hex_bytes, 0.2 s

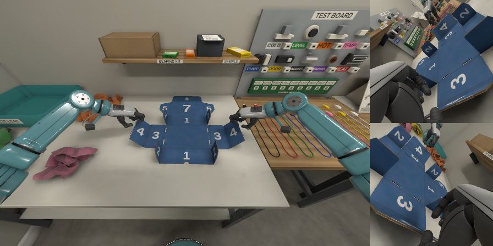R 252 418 416, -16 97 20, -91 -22 34, 14, tips 17 27 106, 17 68 107, 6 44 73. L -233 416 423, 17 97 19, -92 23 -31, 15, tips 17 -26 106, 17 -68 107, 6 -44 73. Base. Head 0 44. Camera 1286, 0 69 72, 100 0 0

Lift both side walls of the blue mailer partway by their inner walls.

8217B17D16FB86C658DBA8007DE8117F382181680080182380E8517D390B8609B3DBA7FF82F8118017FE80A800800823800800800800800
